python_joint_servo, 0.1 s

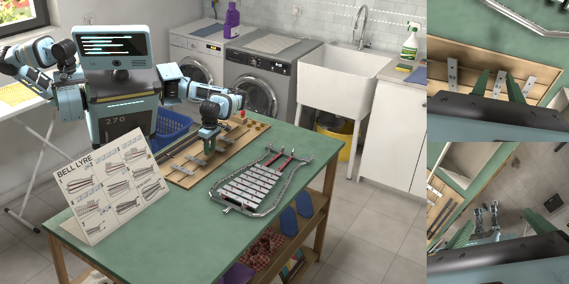R joints 14 140 55 102 -36 102 -131, 361 -238 386, 0 0 -100, 0 -100 0, 110. L joints 106 58 -65 112 -91 105 86, 471 305 91, 0 0 -100, 55 -83 0, 38. Torso joints 379. Base. Camera 2046 -290 1145, -80 31 -51, 36 93 0
right.servo_j([0.250, 2.437, 0.953, 1.773, -0.622, 1.782, -2.286])
right.gripper.move(0.110)
left.servo_j([1.853, 1.015, -1.133, 1.952, -1.589, 1.839, 1.496])
left.gripper.move(0.038)
torso.move(0.379)
base.move(0.000, 0.000, 0.000)

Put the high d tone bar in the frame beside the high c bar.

left.servo_j([1.925, 0.903, -1.231, 1.969, -1.571, 1.806, 1.628])
